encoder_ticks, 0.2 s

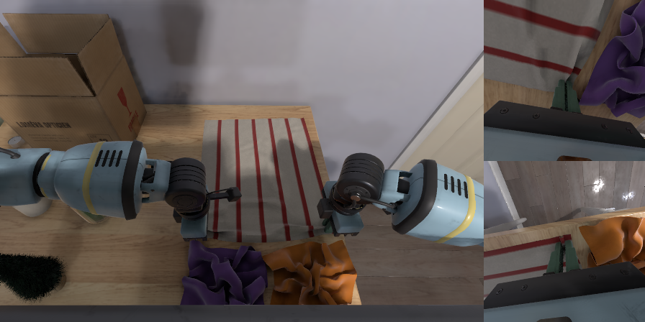R joints 72 47 -72 113 -121 89 -30, 411 -215 784, 0 -1 -100, -100 -4 0, 7. L joints 97 29 -104 109 69 -74 -3, 401 97 784, 1 -1 -100, -100 -4 0, 2. Torso joints 439. Base. Head 0 52. Camera 171 0 1344, 62 0 -78, 0 -100 0
2866,2577,1223,3334,676,3057,1712,7,3150,2377,866,3287,2830,1202,2012,2,439,0,0,2048,2047,2634

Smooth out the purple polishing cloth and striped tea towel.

2868,2579,1225,3341,679,3062,1715,6,3154,2381,868,3293,2834,1199,2012,0,439,0,0,2048,2048,2634
